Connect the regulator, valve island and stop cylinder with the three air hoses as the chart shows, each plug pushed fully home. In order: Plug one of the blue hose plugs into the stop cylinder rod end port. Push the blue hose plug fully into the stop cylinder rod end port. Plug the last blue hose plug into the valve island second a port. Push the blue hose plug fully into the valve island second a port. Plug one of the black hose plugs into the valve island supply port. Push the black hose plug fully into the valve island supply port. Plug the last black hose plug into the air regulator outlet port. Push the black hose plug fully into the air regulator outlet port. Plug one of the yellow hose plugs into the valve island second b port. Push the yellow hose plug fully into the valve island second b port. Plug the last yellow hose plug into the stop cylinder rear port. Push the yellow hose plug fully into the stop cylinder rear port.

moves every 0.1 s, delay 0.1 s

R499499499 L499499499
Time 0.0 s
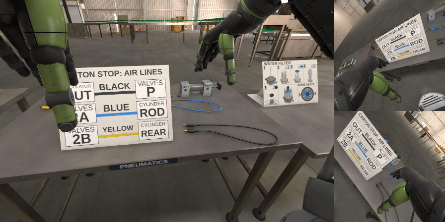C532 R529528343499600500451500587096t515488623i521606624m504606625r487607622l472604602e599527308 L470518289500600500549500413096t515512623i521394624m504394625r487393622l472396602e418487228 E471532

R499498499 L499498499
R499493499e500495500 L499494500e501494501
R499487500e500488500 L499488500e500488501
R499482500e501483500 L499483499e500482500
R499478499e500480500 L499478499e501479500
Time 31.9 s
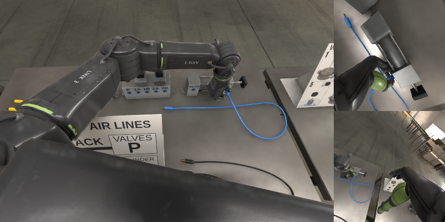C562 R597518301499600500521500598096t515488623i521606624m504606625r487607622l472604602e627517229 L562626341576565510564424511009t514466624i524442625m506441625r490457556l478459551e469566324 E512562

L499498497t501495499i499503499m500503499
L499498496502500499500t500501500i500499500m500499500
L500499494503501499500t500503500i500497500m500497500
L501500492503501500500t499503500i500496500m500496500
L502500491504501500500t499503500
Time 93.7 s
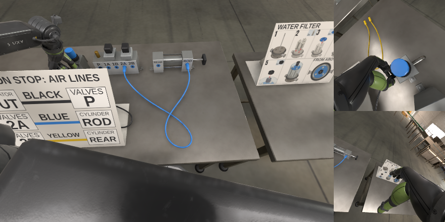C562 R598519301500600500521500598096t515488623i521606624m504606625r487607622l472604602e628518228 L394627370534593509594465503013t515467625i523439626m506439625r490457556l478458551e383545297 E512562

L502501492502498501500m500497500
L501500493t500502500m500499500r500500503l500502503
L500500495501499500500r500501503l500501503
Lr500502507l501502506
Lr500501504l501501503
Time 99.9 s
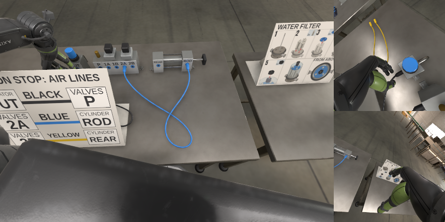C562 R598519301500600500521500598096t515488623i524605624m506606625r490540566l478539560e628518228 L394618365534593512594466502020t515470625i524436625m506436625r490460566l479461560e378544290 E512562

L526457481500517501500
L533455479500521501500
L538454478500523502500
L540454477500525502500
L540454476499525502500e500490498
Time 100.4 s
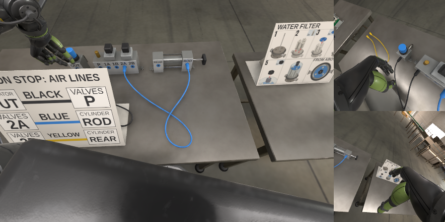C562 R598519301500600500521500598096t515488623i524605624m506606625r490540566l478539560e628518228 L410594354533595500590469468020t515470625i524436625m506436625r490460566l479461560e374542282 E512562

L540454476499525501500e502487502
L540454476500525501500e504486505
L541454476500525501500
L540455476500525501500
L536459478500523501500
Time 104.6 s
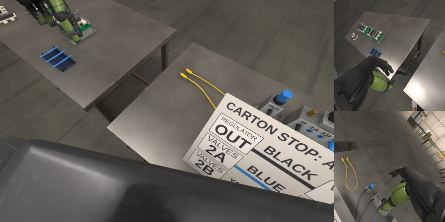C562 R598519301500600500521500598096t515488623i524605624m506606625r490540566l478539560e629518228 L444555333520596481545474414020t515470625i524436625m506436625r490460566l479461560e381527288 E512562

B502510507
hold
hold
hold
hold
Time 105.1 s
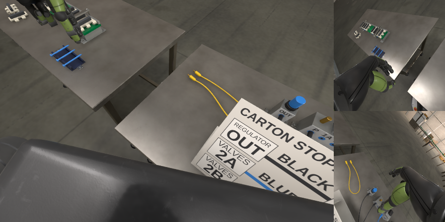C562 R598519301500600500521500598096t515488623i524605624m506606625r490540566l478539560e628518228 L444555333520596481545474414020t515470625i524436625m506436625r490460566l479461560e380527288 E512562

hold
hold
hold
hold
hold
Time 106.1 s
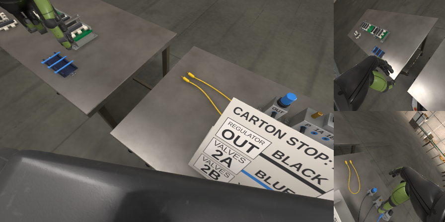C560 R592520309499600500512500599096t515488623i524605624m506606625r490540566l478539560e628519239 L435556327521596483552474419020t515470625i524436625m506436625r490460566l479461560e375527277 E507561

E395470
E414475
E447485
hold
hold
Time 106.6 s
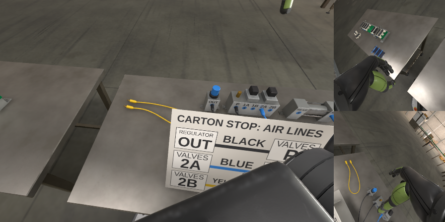C552 R545522342499600500464500593096t515488623i524605624m506606625r490540566l478539560e610521297 L398558284527596495584474453020t515470625i524436625m506436625r490460566l479461560e370530211 E479552

hold
hold
hold
hold
R495504499500501500500t500506501i500491501m500493500
R489511500500502500500t500512501i500485501m500488500
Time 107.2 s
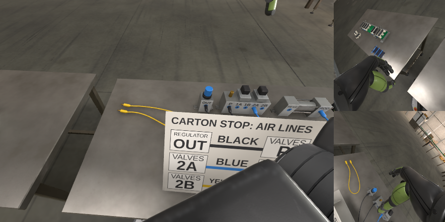C552 R541522343499600500461500592096t515488623i524605624m506606625r490540566l478539560e608521301 L397558280527596496586474456020t515470625i524436625m506436625r490460566l479461560e370530207 E477552

R480520502500504501500t500513501i500486500m500488500
R471528504500505501500t500513500i500489500m500488500
R463535505500506501500t500512500i500488500m500488500
R459541506500508501500t500513500i500487500m500488500
R457543505500508501500t500513500i500488500m500488500e477488517
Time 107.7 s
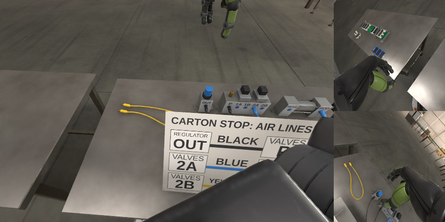C552 R526538345498600500470500595062t515508624i524583625m506586625r490540566l478539560e604520305 L397558280527596496586474456020t515470625i524436625m506436625r490460566l479461560e370530207 E477552

R456543505500508502500t500511500i500488500m501488500e472487519
R457543505500508502500t500510500i500495500m501488500e466489522
R458543505500508502500t500509500i500495500m500495500
R457543506500509502500t500502500i500497500m500495500
R457543507500509502500t500503500m500497500
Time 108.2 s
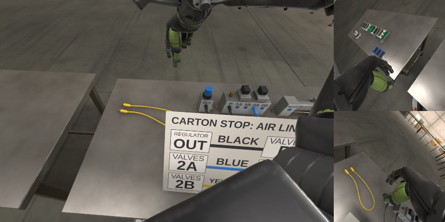C552 R502562349496600499485500599032t515524624i524570625m506571625r490540566l478539560e587514316 L397558280527596496586474456020t515470625i524436625m506436625r490460566l479461560e371530207 E477552

R457543506500508501500t501509498i499495499m500493498r500500499l500500499
R457542506501508501500t500502500i500499500m500499500r500501500l501500500
R458542506501508502500i500501500e444509517
R458542506501508502500m500502501r500500501e444515514
R458543507501509502500i500501500e443523512
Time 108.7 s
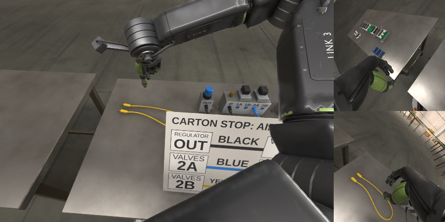C552 R478586353494600500501500600026t515527624i524567625m507568625r490541566l479539560e558517329 L397558280527596496586474456020t515470625i524436625m506436625r490460566l479461560e371530207 E477552

R458543507500509502500e444528508
R458542507501508502500
R458542507501508502500
R462541506501508501500
R467539506501507501500
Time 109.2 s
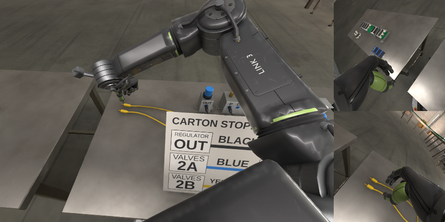C552 R454611356492600501517501599027t515526624i524568625m506568625r490540566l479539560e528532332 L397558280527596496586474456020t515470625i524436625m506436625r490460566l479461560e371530207 E477552

R475534505501505501500
R484527504501503501500
R493518502501502501500
R499510501
R502504501
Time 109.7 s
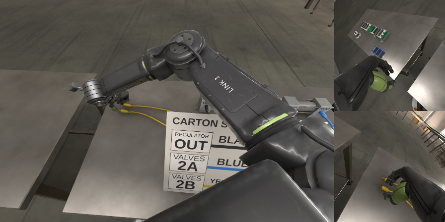C552 R443627358491600502523500597027t515526624i524568625m506568625r490540566l479539560e512547328 L398558280527596496586474456020t515470625i524436625m506436625r490460566l479461560e371530207 E477552

hold
hold
hold
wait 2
R503497499
hold
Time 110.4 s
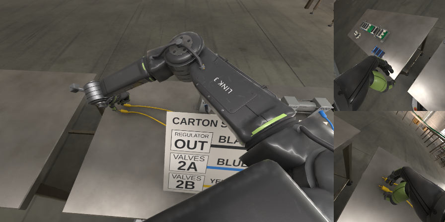C552 R443628359491600502523500597027t515526624i524568625m506568625r490540566l479539560e512548328 L397558280527596496586474456020t515470625i524436625m506436625r490460566l479461560e371530207 E477552

hold
hold
R504504502500499501500t500504500i500499500m500498500
R507510505500498502500t501513497i499494499m500494498r500500498l500501498e509510505
R509516507500497502500t500507499i500497500m500497499r500500499l500500499e512518506 Le500500500
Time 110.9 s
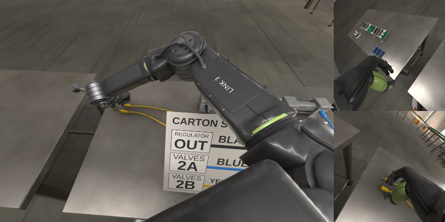C552 R445629359490599502523500597024t515528624i524567625m506567625r490540566l479539560e513548328 L397558280527596496586474456020t515470625i524436625m506436625r490460566l479461560e371530207 E477552

R509519507500497502500t500498500i500499500m500500501l499500500e510517504
R506518504500498502500m500502501r500500501l500500501e503513501
R503514501e499510499
R501510499i500501500e497508498
R501508499e499509499
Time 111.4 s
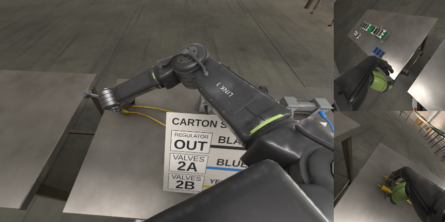C552 R447639362488599502519501598022t515528624i523565625m506566625r490540566l479539559e517555330 L397559280527596496586474456020t515470625i524436625m506436625r490460566l479461560e371530206 E477552

Re498504499
hold
hold
R502501499
hold
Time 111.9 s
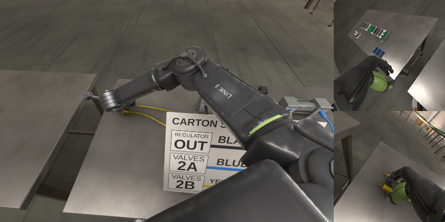C552 R447640362488599502519501598022t515528624i523566625m506565625r490540566l479539560e517557330 L397559280527596496586474456020t515470625i524436625m506436625r490460566l479461560e371530207 E477552

hold
hold
hold
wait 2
Rm500501501
hold
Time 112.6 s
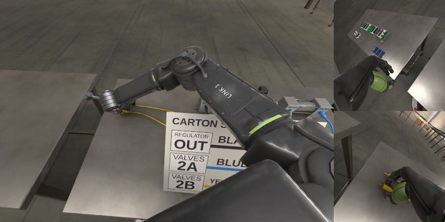C552 R447640362488599502519501598022t515528624i523566625m506565625r490540566l479539560e517557330 L397559280527596496586474456020t515470625i524436625m506436625r490460566l479461560e371530207 E477552

Rt500504500i500496500m500496500
Rm500495500
Ri500496500m500495500
Rt500503500i500496500m500495500
Rt500503500i500496500m500495500
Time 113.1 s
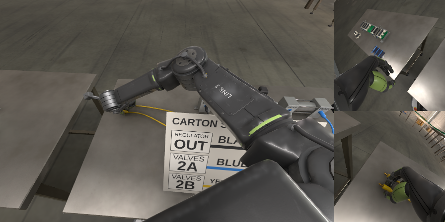C552 R447640362488599502519500598015t515532624i523562625m506561625r490540566l479539560e517557330 L397559280527596496586474456020t515470625i524436625m506436625r490460566l479461560e371530207 E477552

Rt500503500i500496500m500498500
Rt500499500i500495500m500501500
R501500499t500505499i500498500m500497499
Rt501513496i499495498m499493497r500500498l500500498
Rt502522492i498493496m499490495r500500497
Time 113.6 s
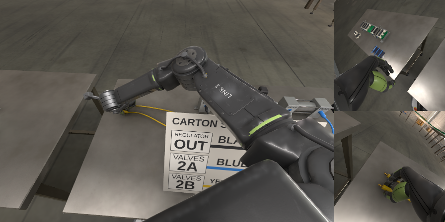C552 R447640362488599502519500598012t515531625i524558626m507559625r490540566l479539560e517557330 L397559280527596496586474456020t515470625i524436625m506436625r490460566l479461560e371530207 E477552

Rt502522492i498491496m499490495l501500497
Ri498490496m499489495r500500497
Rr500500497l501501498
Rm500490496r500500497l500500498
Rr500500497l500500498
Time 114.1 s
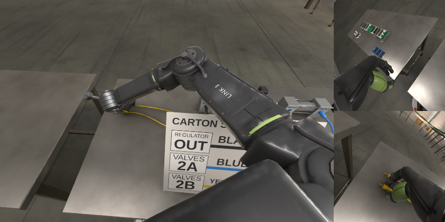C552 R447640362488599502519501598009t515534624i523558625m506558625r490540562l479540556e517557330 L397559280527596496586474456020t515470625i524436625m506436625r490460566l479461560e371530207 E477552

hold
Rr500501497l500501498
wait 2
Rr499501499l500501498
hold
R501495500
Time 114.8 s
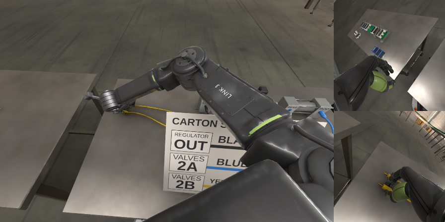C552 R447640362488599502519501598009t515534624i523558625m507558625r490541557l479541552e517557330 L397559280527596496586474456020t515470625i524436625m506436625r490460566l479461560e371530207 E477552

R501490499500500499500r500501499
R503481499500502498500
R505473499499504498500
R512466499498508499500
R519462497497513500500
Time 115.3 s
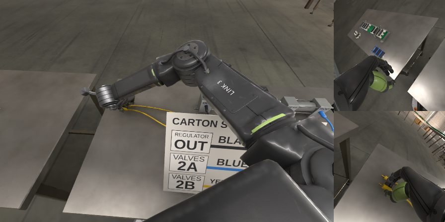C552 R448633361490599502522501598009t515534624i523558625m507558625r490542556l478541551e517552330 L397559280527596496586474456020t515470625i524436625m506436625r490460566l479461560e371530206 E477552

R526459496495520501500
R532458496494525502500
R535458495494527504500
R537458494494528504500
R538458494494528504500
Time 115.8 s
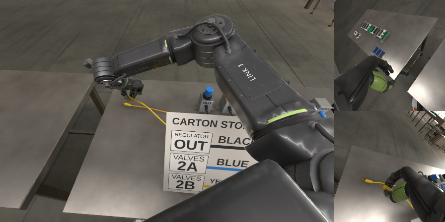C552 R462611359486599498557510582009t515534624i523558625m507558625r490542556l478541551e528540333 L397559280527596496586474456020t515470625i524436625m506436625r490460566l479461560e371530206 E477552

R538458494494528505500
R539462494495526506500
R541469493495524506500
R545479493496519506500
R549487492497515505500
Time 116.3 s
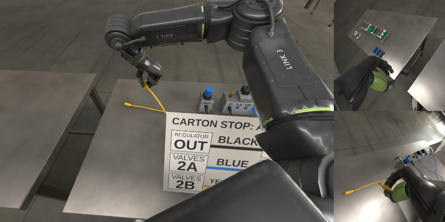C552 R482591356474596498587524544009t515534624i523558625m507558625r490542556l478541551e547531334 L397559280527596496586474456020t515470625i524436625m506436625r490460566l479461560e371530206 E477552

R553496491497511505500
R555501491497507505500
R556504491498506505500e559506483
R555505491498506505500
R554505491498506506500
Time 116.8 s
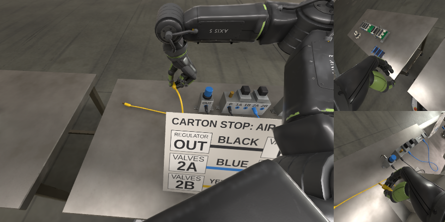C552 R510589352463593500590535525009t515534624i523558625m507558625r490542556l478541551e577532329 L397559280527596496586474456020t515470625i524436625m506436625r490460566l479461560e371530206 E477552

R555505491498505505500
R555505491498505505500
R554505491499506505500
R554504490499506505500
R554505491499506505500
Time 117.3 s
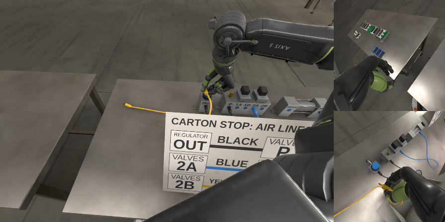C552 R539592347454589502588546514009t516534624i523558625m507558625r490542556l478541551e607542310 L397559280527596496586474456020t515470625i524436625m506436625r490460566l479461560e370530206 E477552

R554509492499506505500
R553514494499505504500
R553520497499505503500
R554525498499505502500e513517459
R554529500499505501500e509516465
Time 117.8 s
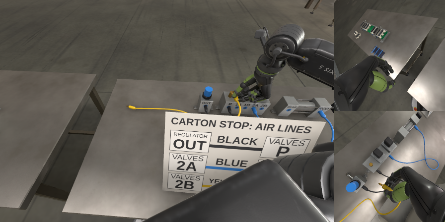C552 R568599345446584506584554504009t516534624i523558625m507558625r490542556l478541551e622553284 L397559280527596496586474456020t515470625i524436625m506436625r490460566l479461560e370530207 E477552

R553531501500506501500
R553532501500506501500
R552532501499505501500t501520493i499491497m498489495r500501499
R546532502499504501500e501504490
R538530503500504500500e500504497
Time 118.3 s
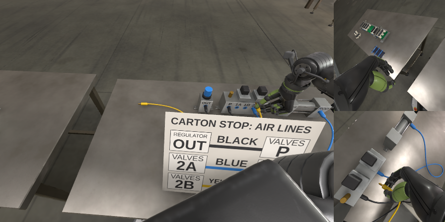C552 R598616345444582510582557495009t515534624i523558625m507558625r490542556l478541551e626558268 L397559280527596496586474456020t515470625i524436625m506436625r490460566l479461560e370530207 E477552

R526525503500503500500e500501500
R516520503500502500500
R507513503
R501507502
R499503500
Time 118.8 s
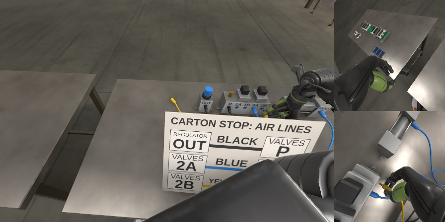C552 R611629347443581512581558491009t515534624i524558625m505558625r490543556l478541551e625558269 L397558280527596496586474456020t515470625i524436625m506436625r490460566l479461560e370530207 E477552

hold
hold
hold
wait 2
R497499499
hold
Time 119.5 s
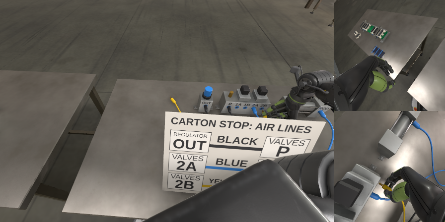C552 R611631347444582512581557491009t515534624i524558625m505558625r490543556l478541551e626558269 L397558280527596496586474456020t515470625i524436625m506436625r490460566l479461560e370530207 E477552

hold
hold
R500499501501498500500
R501498503502496500500
R501498505502495500500
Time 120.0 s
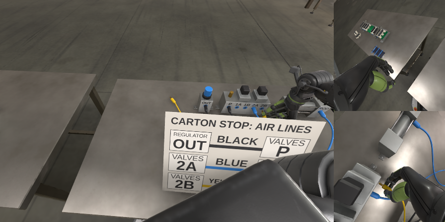C552 R611631347443582512581558493009t515534624i524558625m505558625r490543556l478541551e626558269 L397558280527596496586474456020t515470625i524436625m506436625r490460566l479461560e370530207 E477552

R502499506502495499500
R501499505502497499500
R500499503501499500500
hold
Rt500520493
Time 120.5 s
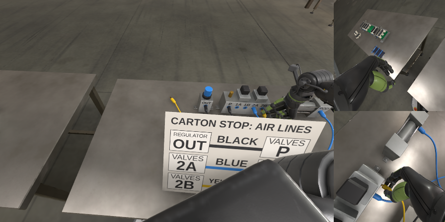C552 R612631350443582511582557500009t515534624i524558625m505558625r490543556l478541551e625558270 L397558280527596496586474456020t515470625i524436625m506436625r490460566l479461560e370530207 E477552

hold
hold
R499498502e500506501
R499498505
R499498506
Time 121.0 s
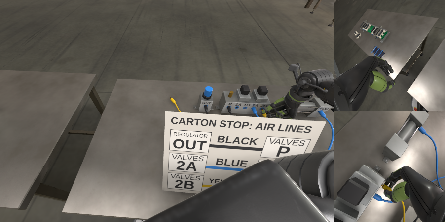C552 R612630350443581511582557499009t515534624i524558625m505558625r490543556l478541551e625557271 L397558280527596496586474456020t515470625i524436625m506436625r490460566l479461560e370530207 E477552

R499497507
R498498508
R498498508
hold
Rt504520493i498490496
